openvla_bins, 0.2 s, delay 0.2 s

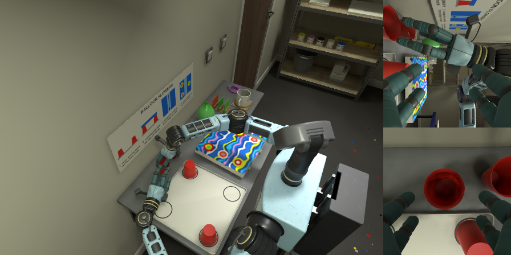R -123 156 1199, -25 55 80, 52 -62 59, 79, tips 18 -48 131, 19 48 131, -19 48 131, -19 -48 131. L -117 201 1052, 27 -69 67, -1 -70 -71, 61, tips 19 39 131, 19 -39 131, -19 -39 131, -19 38 131. Base. Camera 1095, -1 -70 -71

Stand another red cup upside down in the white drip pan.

128 127 128 127 127 129 182 128 128 128 128 128 128 128 128 128 128 128 128 128 128 128 128 128 128 141 128 128 128 128 128 128 128 128 128 128 128 128 128 128 128
